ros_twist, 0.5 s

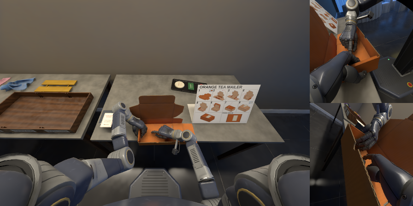R 381 -38 791, 15 24 -96, 47 83 28, 0, tips 33 78 94, 27 110 121, 5 40 64, -10 38 58, -22 38 55. L 370 108 827, -45 -1 -89, -1 100 -1, 4, tips 20 -41 123, 22 -60 127, 5 -60 127, -13 -78 122, -28 -72 109. Base. Head 0 52. Camera 98 1 1528, 63 0 -78, 0 -100 0

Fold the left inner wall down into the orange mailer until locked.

right_twist: {linear: {x: 0.001, y: 0.000, z: -0.001}, angular: {x: 0.00, y: 0.00, z: 0.00}}
right_gripper: {position: 0.000}
right_thumb: {thumb_x: 0.000, thumb_y: 0.000, thumb_z: 0.000}
right_index: {index_x: 0.001, index_y: 0.001, index_z: 0.002}
right_middle: {middle_x: 0.000, middle_y: 0.000, middle_z: 0.000}
right_ring: {ring_x: 0.000, ring_y: 0.000, ring_z: 0.000}
right_little: {little_x: 0.000, little_y: 0.000, little_z: 0.000}
left_twist: {linear: {x: 0.001, y: 0.000, z: -0.001}, angular: {x: 0.00, y: 0.00, z: 0.00}}
left_gripper: {position: 0.000}
left_thumb: {thumb_x: -0.009, thumb_y: -0.001, thumb_z: -0.002}
left_index: {index_x: 0.000, index_y: 0.005, index_z: -0.002}
left_middle: {middle_x: 0.000, middle_y: 0.005, middle_z: -0.001}
left_ring: {ring_x: 0.000, ring_y: 0.000, ring_z: 0.000}
left_little: {little_x: 0.000, little_y: 0.000, little_z: 0.000}
cmd_vel: {linear: {x: 0.000, y: 0.000}, angular: {z: 0.000}}
head: {pan: 0.00, tilt: 0.00}
